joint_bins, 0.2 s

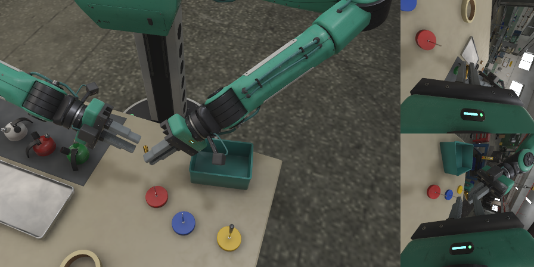R joints 93 23 -105 103 -64 13 45, 553 144 181, 7 90 -43, -23 44 87, 26. L joints -67 116 49 118 129 -11 46, 576 195 167, 44 -74 -51, 26 -44 86, 8. Torso joints 641. Camera 925 379 791, -57 -11 -81, -19 98 0

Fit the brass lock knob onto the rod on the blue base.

127 121 124 123 127 124 131 60 128 128 128 128 128 128 128 18 128
